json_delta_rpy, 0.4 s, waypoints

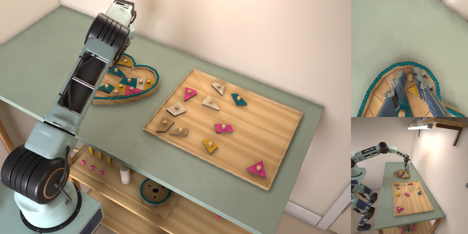R 691 294 55, 18 33 -93, 88 -48 0, 22. Base. Camera -189 -450 974, 58 30 -75, 50 -87 4

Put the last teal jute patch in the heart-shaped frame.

{"arm": {"position": {"x": -0.9, "y": -4.1, "z": 24.1}, "rotation": {"roll": -0.5, "pitch": 0.2, "yaw": 0.0}}, "base": {"forward": 0.0, "left": -0.2, "turn_left": 0.0}}
